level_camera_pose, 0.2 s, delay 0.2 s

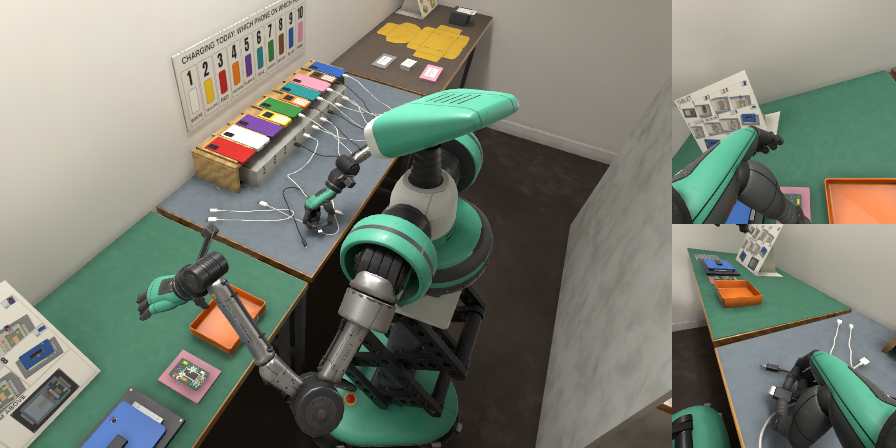R 8 991 938, 9 90 -42, -98 0 -22, 4, tips 18 33 106, 18 59 108, 7 44 67, -10 41 60, -21 40 55. L -297 812 525, 1 98 18, 100 0 -3, 96, tips 15 12 123, 21 -106 124, 4 -106 125, -13 -107 122, -28 -104 102. Base. Camera 1014, 5 72 70, 100 -6 0
R502748485509590458402500478004t500500500i500500500m500500500r500500500l500500500 L426703381501598518600500497096t500500500i500500500m500500500r500500500l500500500 B500500500

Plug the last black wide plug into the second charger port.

R495743499493590457401500517000t502518490i503484489m500500496r500501497l500501497
